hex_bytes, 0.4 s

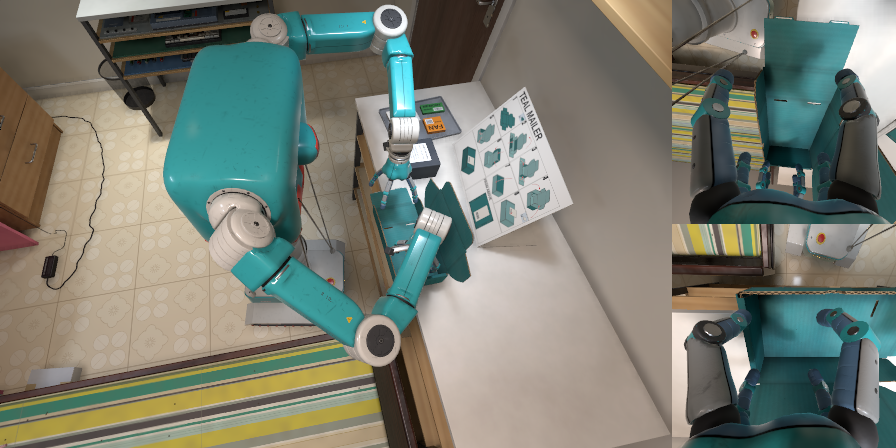R 212 912 353, 0 100 0, 55 0 83, 92, tips 0 -53 123, 53 0 123, 0 53 123, -53 0 123. L 164 885 567, -2 97 -25, 50 22 84, 126, tips 0 73 123, 72 0 123, 0 -72 123, -73 0 123. Base. Camera 1014, -1 89 46, 100 1 0

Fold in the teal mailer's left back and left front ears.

7E68F0A7C8008008004528008008008008008008008008008008008008409A682C8077F0325000800800800800800800800800800800800800800800800
